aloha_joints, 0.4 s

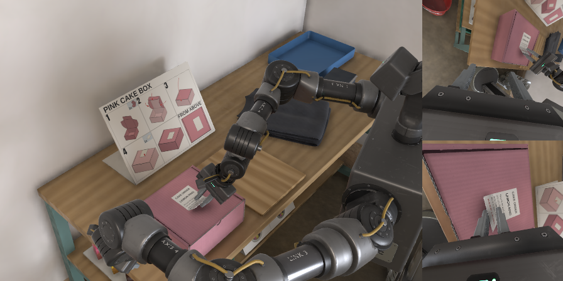R joints 100 -17 -105 82 -72 -17 -69, 537 132 134, 47 10 -88, 87 -21 44, 16. L joints 124 65 -122 88 -67 41 -70, 520 438 253, 12 -55 -83, -20 -83 52, 73. Torso joints 715. Base. Camera 46 980 1188, 37 -67 -64, -88 -48 1
[2.160, 1.136, -2.122, 1.534, -1.178, 0.718, -1.221, 0.66, 1.739, -0.298, -1.831, 1.435, -1.261, -0.300, -1.210, 0.15, 0.715, 0.000, 0.000, 0.000]

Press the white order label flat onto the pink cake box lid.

[2.161, 1.136, -2.122, 1.534, -1.179, 0.719, -1.221, 0.66, 1.806, -0.340, -1.840, 1.531, -1.277, -0.263, -1.069, 0.15, 0.714, 0.000, 0.000, 0.000]
